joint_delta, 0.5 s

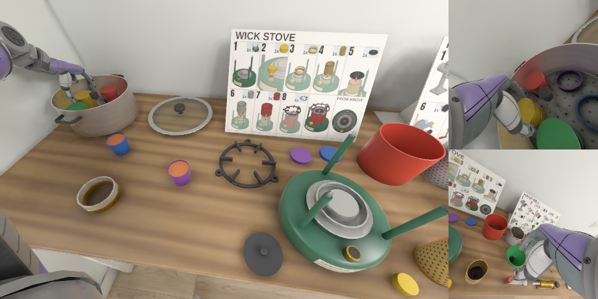R joints 137 80 -71 113 -90 90 -152, 453 -339 1153, 0 0 -100, 100 10 0, 40, tips 15 19 125, 24 74 125, 7 74 125, -10 40 66. L joints 101 94 -79 49 111 -50 -35, 366 765 938, -3 10 -99, -95 -30 0, 62, tips 14 -9 124, 21 -85 125, 4 -86 125, -10 -43 56. Torso joints 392. Base. Head 33 48. Camera 165 43 1269, 56 36 -74, 54 -84 0

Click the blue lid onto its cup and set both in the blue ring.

R500500500500500500500499t500500500r500500500 L523545576645441417553499t500501500i500500500m500500500r500500500 B500500500
